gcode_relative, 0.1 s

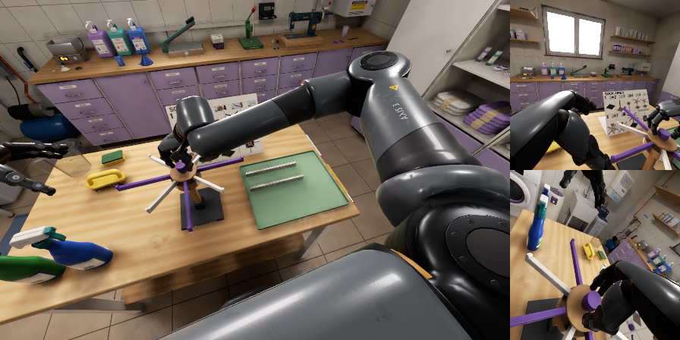R 539 67 282, 1 -1 -100, 68 73 0, 41, tips 16 18 124, 26 76 125, 6 75 125, -13 41 63. L 538 333 379, 7 -69 -72, -99 7 -16, 96, tips 17 13 122, 29 -106 123, 6 -107 125, -18 -107 121. Base. Head -20 52. Camera 121 -26 712, 58 -21 -78, -34 -94 0

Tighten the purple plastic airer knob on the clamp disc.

T1 G91 G1 X0.5 Y0.1 Z0.2 A-0.2 B0.0 C7.8 S41.2
